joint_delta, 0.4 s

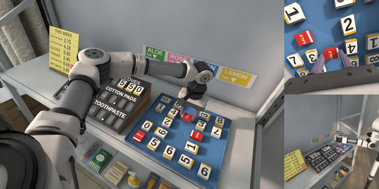R joints -33 93 100 88 87 81 129, 795 -101 39, 0 1 -100, 6 100 1, 45. Torso joints 575. Base. Camera 277 -149 567, 66 36 -66, 50 -87 2

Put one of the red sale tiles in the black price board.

R405560441565461544441494 T499 B500500500
